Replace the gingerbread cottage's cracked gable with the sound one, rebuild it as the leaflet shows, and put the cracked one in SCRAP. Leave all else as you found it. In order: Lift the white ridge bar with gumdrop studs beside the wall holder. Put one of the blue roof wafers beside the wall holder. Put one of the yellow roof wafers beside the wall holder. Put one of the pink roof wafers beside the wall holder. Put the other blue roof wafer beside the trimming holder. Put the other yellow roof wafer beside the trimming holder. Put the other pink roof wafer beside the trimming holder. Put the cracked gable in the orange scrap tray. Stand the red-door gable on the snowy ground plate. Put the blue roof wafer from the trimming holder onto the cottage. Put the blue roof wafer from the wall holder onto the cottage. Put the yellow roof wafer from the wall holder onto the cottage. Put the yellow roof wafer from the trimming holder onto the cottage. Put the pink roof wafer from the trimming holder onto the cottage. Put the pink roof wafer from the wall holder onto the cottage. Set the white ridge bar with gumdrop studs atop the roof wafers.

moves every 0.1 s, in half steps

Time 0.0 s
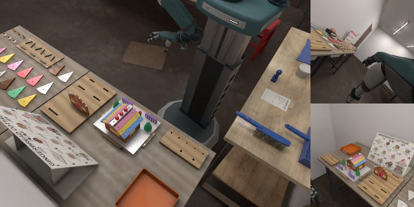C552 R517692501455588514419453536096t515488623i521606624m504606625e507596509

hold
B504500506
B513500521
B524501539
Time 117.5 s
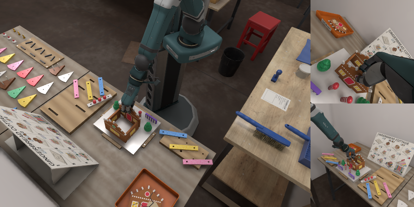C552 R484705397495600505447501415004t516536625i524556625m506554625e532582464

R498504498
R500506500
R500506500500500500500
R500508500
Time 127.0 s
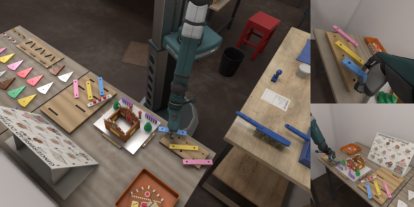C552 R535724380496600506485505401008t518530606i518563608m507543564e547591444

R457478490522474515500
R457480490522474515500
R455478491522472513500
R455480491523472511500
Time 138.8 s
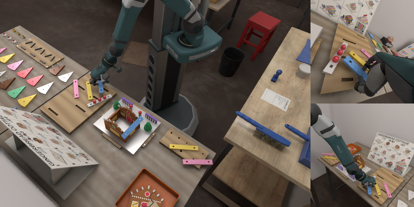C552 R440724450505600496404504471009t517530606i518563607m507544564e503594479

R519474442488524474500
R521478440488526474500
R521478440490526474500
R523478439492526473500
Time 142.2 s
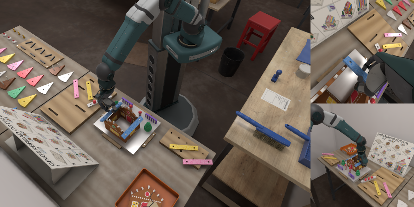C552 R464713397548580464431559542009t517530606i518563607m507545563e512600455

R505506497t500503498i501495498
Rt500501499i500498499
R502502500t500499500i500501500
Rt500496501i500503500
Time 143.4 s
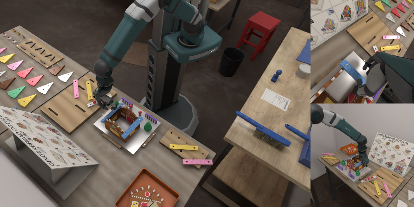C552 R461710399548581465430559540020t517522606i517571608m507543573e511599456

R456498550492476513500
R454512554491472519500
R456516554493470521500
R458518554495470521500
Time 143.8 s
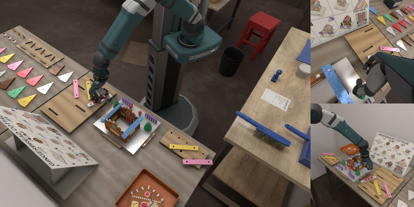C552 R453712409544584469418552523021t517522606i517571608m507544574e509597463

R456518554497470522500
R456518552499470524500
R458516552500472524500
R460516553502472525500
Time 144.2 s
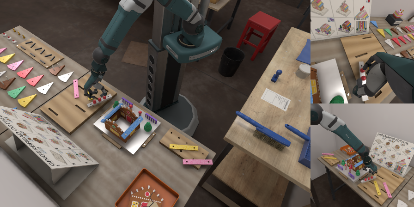C552 R442716422534591478406535501021t517522606i517571608m507544574e506596468

R460516553504472525500
R460518553504474525500
R460518551506474525500
R461516549508474525500
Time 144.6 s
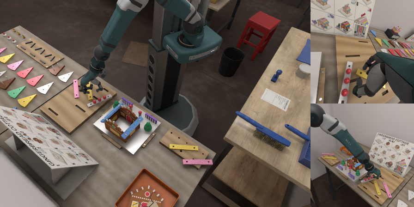C552 R433720433520597488403518482021t517522606i517571608m507544574e502597472

R463516549510474526500
R465516547510476526500
R467514544511480524500
R475512533510484518500
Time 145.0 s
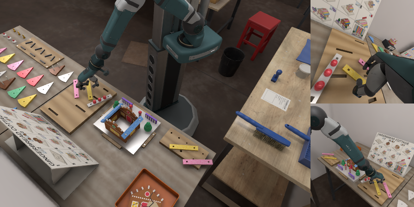C552 R426724443504600498406503467021t517522606i517571608m507544574e499599476

R485508522506490511500
R492502513503496505500
R497500506
hold
hold
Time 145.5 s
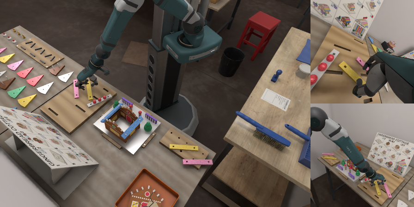C552 R424724445501600500407501464021t517522606i517571608m507544574e497600477

R500514500500500502500
R500528500
R502536500
R500532500
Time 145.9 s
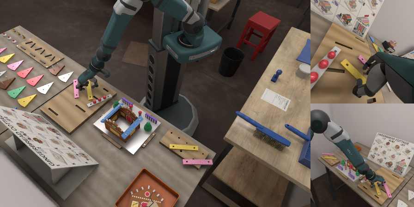C552 R424729445500600500407500464021t517522606i517571608m507544574e495603476

R502526500
R500516500
R500508500
hold
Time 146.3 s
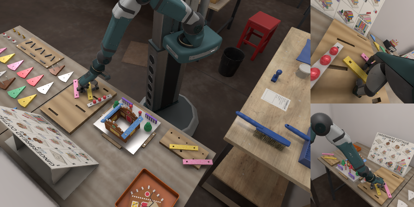C552 R424733445500600500407500464020t517522606i517571607m507544574e494606475

Rt500505500i500496501
hold
Ri500495500
Rt501503500i501495500
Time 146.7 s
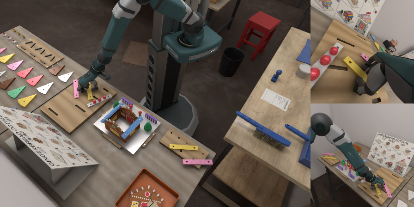C552 R424733445500600500407500464014t517526607i517567607m507544574e494606475

Ri501495500
Rt500502500i500495500
Rt500503500i500498500
Rt500500499
Rt500502498i500497498m500500498
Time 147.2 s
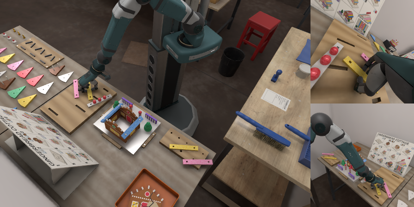C552 R424733445500600500407500464010t517528607i518563608m507544574e494606475

Rt500504498i501495498m500500497
Ri501496498m500500497
Rt501505498i501494498m500500497
Rm500500497
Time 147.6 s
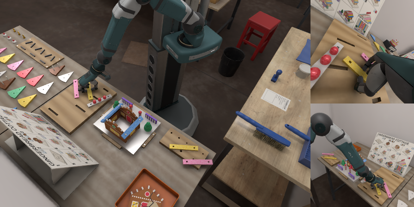C552 R424733445500600500407500464009t517529606i518563607m507544571e494606475

Rt500504498m500500497
Rm500500497
R500500500
R500492500m500500497
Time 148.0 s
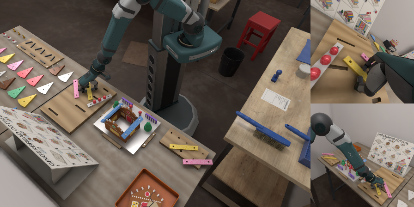C552 R424733445500600500407500464009t518530606i518563607m507544567e494606475

R500482498
R505464495498502498500m500500497
R512452486495506493500
R522454471492514485500
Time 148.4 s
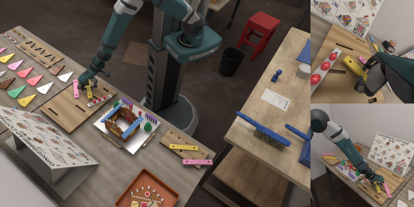C552 R425726443502600498406501466009t518530606i518563608m507544564e497601476

R532466458489520476500m500501499
R537472451488524474500
R542476450488526474500
R542476448490526472500
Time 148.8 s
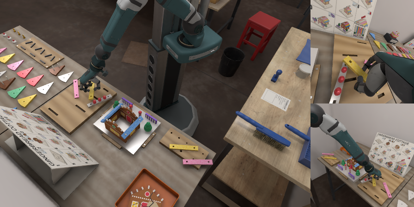C552 R432720435516598489403514479009t518530606i518563608m507545563e502597473

R542476448492528473500
R542474446494528473500
R544474446496528473500
R545474444498528475500
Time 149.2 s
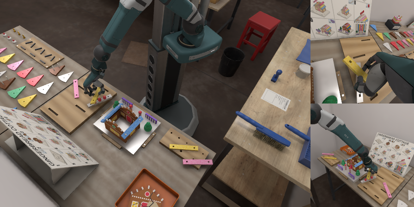C552 R443714422534592478406535500009t518530606i518563608m507545563e507595469

R545476444500528476500
R547476444501530476500
R547474442503530476500
R547474440505530477500
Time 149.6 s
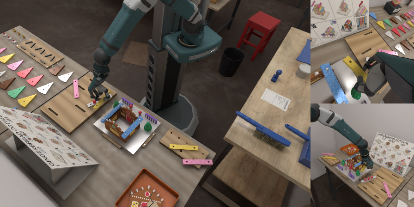C552 R453709410543585470416550520009t518530606i518563608m507545563e511594464

R549474442509530479500
R549480444509530481500
R546488448510526485500
R538508461507516491500
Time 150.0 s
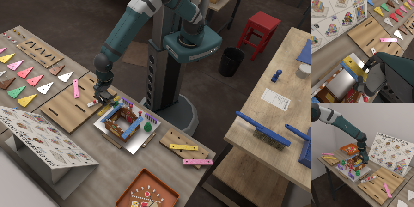C552 R462704399547581465429558539009t518530606i518563608m507545563e514596458

R524520475503506496500
R512516490
R504506499
hold
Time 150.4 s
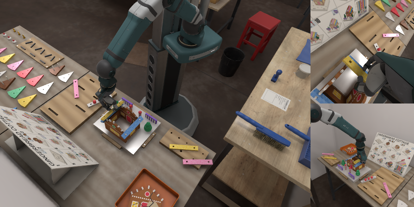C552 R466707395548580464432560543009t518530606i518563608m507545563e514597455

hold
R502504500
R506508499498500502500
R507508497
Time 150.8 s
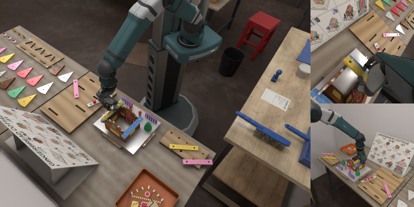C552 R467708395548580464432560543009t518530606i518563608m507545563e515597455

R503504496
R502506498
R502506498
R504506499
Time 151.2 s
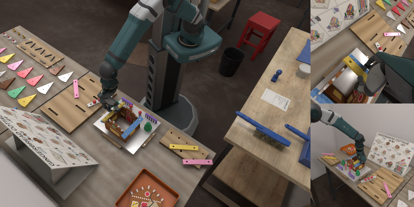C552 R468709394547580464432559543009t518530606i518563608m507545563e515598455

R504504499
R502504498
hold
R504504499
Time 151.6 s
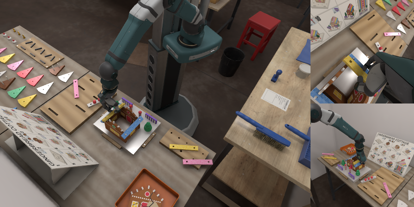C552 R468710394547580463432559543009t518530606i518563607m507545563e515598455

hold
Rt499503498i501495498
Rt500501500i500498500
Rt500499500i500501500
Rt500496501i500503500
Rt499495500i499506500
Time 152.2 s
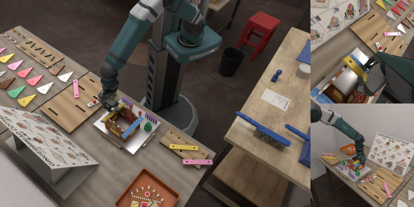C552 R468710394547580464432559543011t518528607i518564607m507545563e515598455

R502502498t499493501i499508501m500499505
R500502500t499496499i498509501m500499506
Rt500499499i499509502m500500506
Rt500501499i498509503m500500506
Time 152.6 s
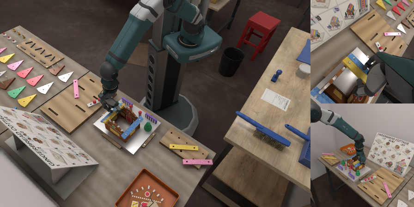C552 R468710394547580464432559542019t517522607i517569606m507544568e515598455

Ri499504502m499500505
Ri499503502
Ri499502502m500500502
hold
R502500498t500499500i499503502
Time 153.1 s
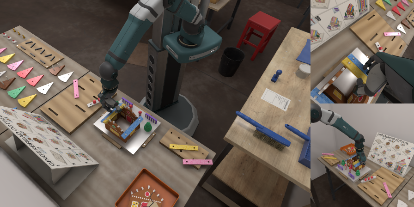C552 R468710394547580464432559543020t517523606i517572607m506544574e515598455

R497484504500498500500i499503502
R495466505498492502500
R514460498497482506500i500499500
R536466487495472507500i501497499
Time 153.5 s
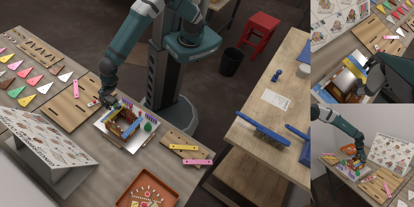C552 R468704395548581466428559537022t517522606i516574609m506544574e517594457

R550474479495466509500
R552480477495464509500
R552486477495464509500
R554492478495464509500
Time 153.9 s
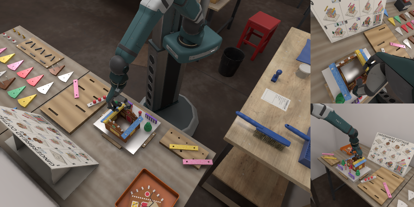C552 R479700390550583475417555515021t517522606i517572608m506544574e524589458

R554496478495466509500
R554498478495466509500
R554502478495464509500
R554506478494464511500
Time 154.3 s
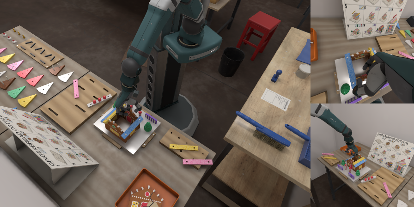C552 R489699387550585483413549493021t517522606i517572608m506544574e529587457

R554508476494466511500
R554510478494466511500
R556512478494466511500
R556514478494466511500
